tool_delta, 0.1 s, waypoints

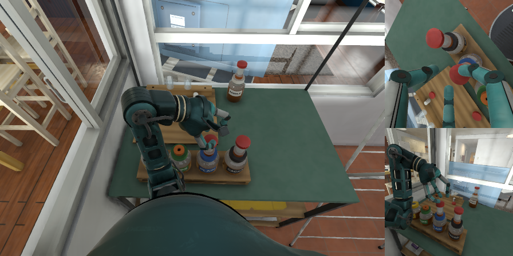R 61 446 295, 47 87 14, -84 49 -25, 39, tips 0 -28 152, 24 14 152, -24 14 152. Base. Head -8 55. Camera 714, 0 82 57, 100 0 0

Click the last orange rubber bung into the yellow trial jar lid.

R429502476502490483511t500495500i505502500m495503500 B500500500 E501500
